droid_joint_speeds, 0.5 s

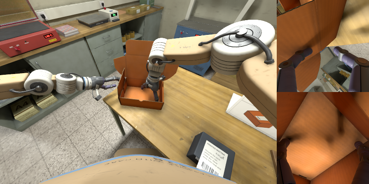R joints 101 -5 -122 64 -61 26 -47, 442 -63 873, -4 7 -100, -87 -50 0, 126, tips 0 -80 143, 0 78 143. L joints 84 53 -104 113 -13 -11 56, 477 129 957, 51 -69 -52, 8 64 -76, 46, tips 0 32 146, 0 -31 146. Torso joints 496. Base. Head 0 52. Camera 96 3 1359, 62 0 -79, 0 -100 0

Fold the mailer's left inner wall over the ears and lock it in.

[0.00, 0.00, 0.00, 0.00, 0.00, 0.00, 0.00, 0.00, 0.000, 0.000, 0.000, 0.000, 0.000, 0.000, 0.18, -0.53, -0.10, 0.13, -0.42, -0.82, 0.27, 0.62, 0.000, 0.000, 0.000, 0.000, -0.003, 0.002, 0.000, 0.000, 0.000, 0.000, 0.00, 0.00]
